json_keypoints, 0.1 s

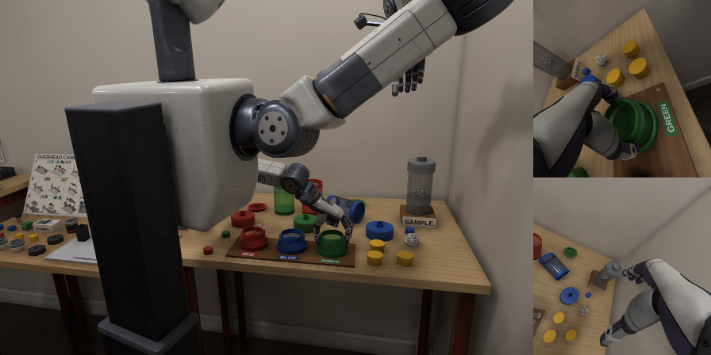R 524 -339 1303, 0 0 -100, 100 0 0, 96, tips 15 -12 123, 21 106 124, 4 106 125, -13 107 122, -28 104 102. L 446 -181 867, 0 0 -100, -50 87 0, 72, tips 15 -4 125, 24 -91 126, 6 -91 125, -10 -42 56, -22 -41 51. Base. Camera -520 -517 1391, 83 47 -30, 48 -87 -5
{"right": {"points": [524.5, -339.5, 1422.9, 466.4, -339.4, 1302.9, 582.4, -339.3, 1302.8], "thumb": [14.9, -12.0, 123.1], "index": [21.1, 105.6, 124.2], "middle": [4.0, 106.3, 125.3], "ring": [-12.5, 106.7, 121.6], "little": [-28.1, 104.4, 102.2]}, "left": {"points": [445.3, -180.5, 987.1, 422.6, -140.7, 866.9, 468.7, -220.7, 867.2], "thumb": [14.6, -3.9, 124.6], "index": [23.9, -91.2, 125.5], "middle": [6.2, -91.4, 125.0], "ring": [-10.3, -42.0, 56.2], "little": [-22.0, -41.5, 50.9]}, "base": [0.0, 0.0, 0.000]}

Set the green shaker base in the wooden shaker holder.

{"right": {"points": [524.4, -339.4, 1423.0, 466.3, -339.3, 1303.1, 582.3, -339.2, 1302.9]}, "left": {"points": [445.4, -180.4, 981.5, 426.4, -147.0, 861.3, 465.1, -214.5, 861.7], "thumb": [15.8, -29.6, 122.6], "index": [22.7, -78.0, 125.8], "middle": [6.2, -79.0, 124.3], "ring": [-10.5, -42.2, 56.1], "little": [-21.7, -41.5, 50.7]}}
